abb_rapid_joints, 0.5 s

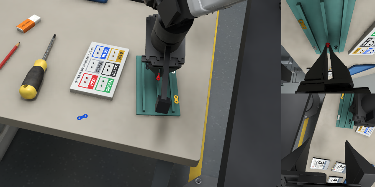R joints 34 -15 115 68 83 104, 242 -101 197, 9 21 -97, 93 33 16, 75. L joints 44 18 119 17 78 -26, 326 17 38, 16 -46 -87, 95 30 2, 5. Camera 255 495 548, 14 -62 -77, -95 -29 6
T_ROB_R: MoveAbsJ [34.1,-14.6,115.5,67.9,83.1,104.5], vmax, fine, tool0;
T_ROB_R: g_MoveTo 75.0;
T_ROB_L: MoveAbsJ [44.2,18.2,118.5,16.7,77.6,-25.7], vmax, fine, tool0;
T_ROB_L: g_MoveTo 5.3;

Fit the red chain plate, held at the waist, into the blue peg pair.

T_ROB_L: MoveAbsJ [42.1,23.5,105.1,23.3,79.2,-33.1], vmax, fine, tool0;
T_ROB_L: g_MoveTo 2.7;
